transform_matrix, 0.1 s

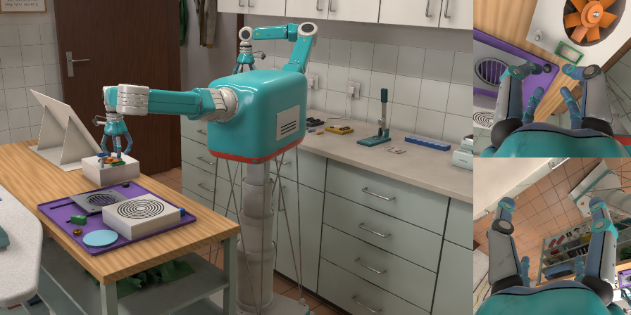R 326 -420 288, 0 0 -100, 0 100 0, 126, tips 0 -73 123, 72 0 123, 0 72 123, -72 0 123. L 357 423 128, 0 -1 -100, 81 -58 1, 45, tips 0 29 123, 28 0 123, 0 -29 123, -29 0 123. Base. Camera -953 1677 710, 51 -80 -32, -84 -54 1
right matrix: -1.000 -0.002 -0.003 0.326 -0.002 1.000 0.002 -0.420 0.003 0.002 -1.000 0.288; gripper: 0.126; thumb: 0.000 -0.073 0.123; index: 0.072 0.000 0.123; middle: 0.000 0.072 0.123; ring: -0.072 0.000 0.123
left matrix: 0.582 0.813 0.002 0.357 0.813 -0.582 -0.008 0.423 -0.006 0.006 -1.000 0.128; gripper: 0.045; thumb: 0.000 0.029 0.123; index: 0.028 0.000 0.123; middle: 0.000 -0.029 0.123; ring: -0.029 0.000 0.123
base: 0.000 0.000 0.000

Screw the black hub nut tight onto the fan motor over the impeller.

right matrix: -1.000 -0.002 -0.002 0.326 -0.002 1.000 0.002 -0.420 0.002 0.002 -1.000 0.288
left matrix: 0.336 0.942 -0.002 0.332 0.942 -0.336 -0.001 0.437 -0.001 -0.001 -1.000 0.115; thumb: 0.000 0.028 0.122; ring: -0.028 0.000 0.123
base: 0.000 0.000 0.001
